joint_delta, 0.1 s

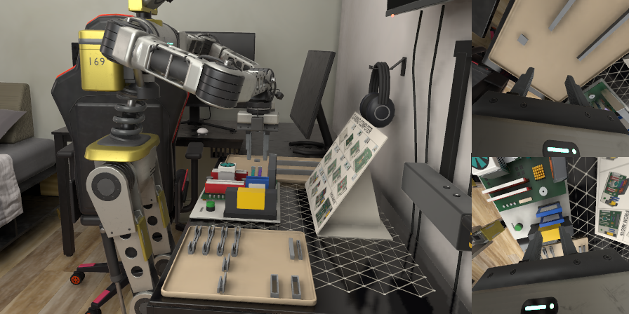R joints 71 33 -86 112 73 -90 -9, 374 -86 933, 1 0 -100, 100 -3 1, 33. L joints 90 76 -112 105 -96 69 -123, 382 392 911, 0 0 -100, 47 -88 0, 62. Torso joints 477. Base. Camera 392 -1267 1228, -6 97 -25, 100 7 2

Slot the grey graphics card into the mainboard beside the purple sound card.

R482622500578492518459500 L500500500500499500501500 B500500500
